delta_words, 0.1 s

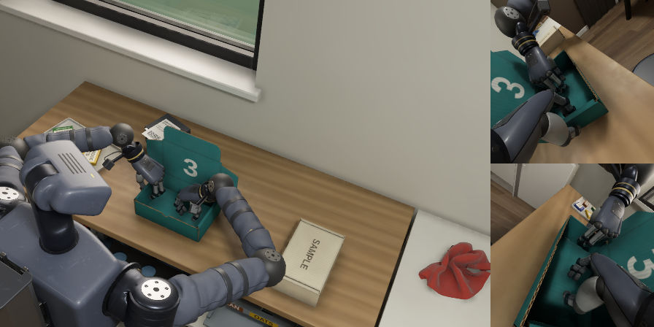R -66 1363 1145, 0 100 1, -82 0 58, 28, tips 15 29 123, 23 71 124, 6 71 125, -10 41 64, -21 39 58. L -197 1345 1210, -4 100 4, -91 -5 42, 9, tips 15 -33 124, 23 -57 123, 6 -57 122, -10 -43 54, -22 -42 51. Base. Camera 2160, 6 70 71, 100 -8 0

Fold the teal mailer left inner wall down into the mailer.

R right 4 down 16 near 2 tipnear 1 tipright 1 open 7t499494501i500501501m500501500r500499499l500500500 L left 3 down 23 away 3 tipleft 3 close 9t502478491i499505498m499505499r500501502l501500500 B500500500
